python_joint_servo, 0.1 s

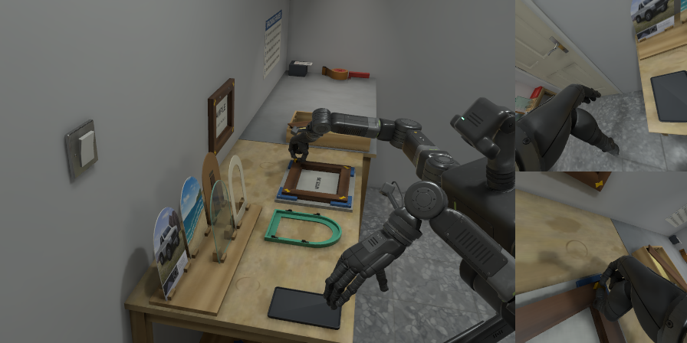R joints 105 106 -83 93 58 -79 62, 339 -729 33, 0 0 -100, 27 -96 0, 0, tips 18 35 106, 19 55 108, 7 44 66, -10 42 59, -22 41 53. L joints 120 46 -73 103 -104 94 -127, 563 201 194, 0 0 -100, -100 0 0, 96, tips 15 12 123, 21 -106 124, 4 -106 125, -13 -107 122, -28 -104 102. Torso joints 128. Base. Camera 968 862 804, -26 -86 -43, -96 27 3
right.servo_j([1.830, 1.859, -1.450, 1.627, 1.009, -1.378, 1.086])
right.gripper.move(0.000)
right.move_thumb(0.018, 0.035, 0.106)
right.move_index(0.019, 0.055, 0.108)
right.move_middle(0.007, 0.044, 0.066)
right.move_ring(-0.010, 0.042, 0.059)
right.move_little(-0.022, 0.041, 0.053)
left.servo_j([2.088, 0.810, -1.267, 1.790, -1.822, 1.645, -2.211])
left.gripper.move(0.096)
left.move_thumb(0.015, 0.012, 0.123)
left.move_index(0.021, -0.106, 0.124)
left.move_middle(0.004, -0.106, 0.125)
left.move_ring(-0.013, -0.107, 0.122)
left.move_little(-0.028, -0.104, 0.102)
torso.move(0.128)
base.move(0.000, 0.000, 0.000)

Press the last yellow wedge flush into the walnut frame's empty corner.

right.servo_j([1.826, 1.857, -1.457, 1.623, 1.010, -1.370, 1.089])
right.move_thumb(0.019, 0.039, 0.104)
right.move_index(0.020, 0.052, 0.106)
right.move_ring(-0.010, 0.042, 0.058)
left.servo_j([2.089, 0.807, -1.268, 1.788, -1.823, 1.646, -2.211])
